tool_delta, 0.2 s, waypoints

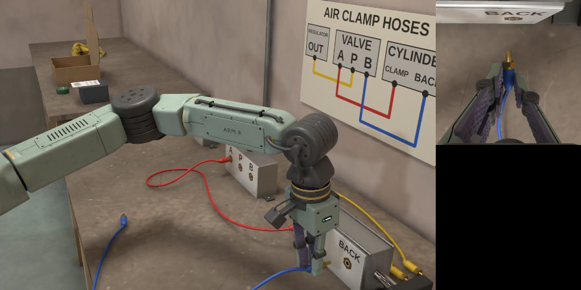R 170 506 622, 11 99 3, 41 -2 -91, 14. Base. Camera 579, 0 40 92, 100 0 0

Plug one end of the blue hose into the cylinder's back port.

R515501511502497501486 B500500500
